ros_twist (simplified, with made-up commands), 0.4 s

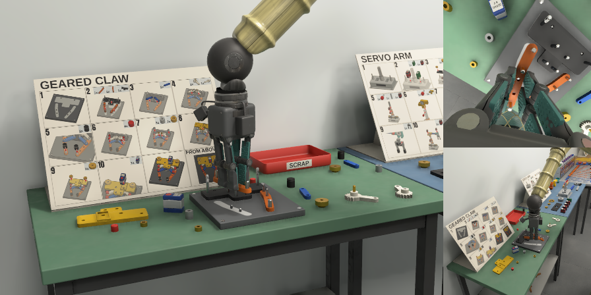R 779 -30 840, 0 1 -100, -20 -98 -1, 16. Base. Camera 55 869 1188, 62 -74 -24, -77 -63 -4

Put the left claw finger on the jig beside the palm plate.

twist: {linear: {x: 0.000, y: 0.000, z: -0.067}, angular: {x: -0.01, y: 0.00, z: 0.01}}
gripper: {position: 0.000}
cmd_vel: {linear: {x: 0.000, y: 0.000}, angular: {z: 0.000}}
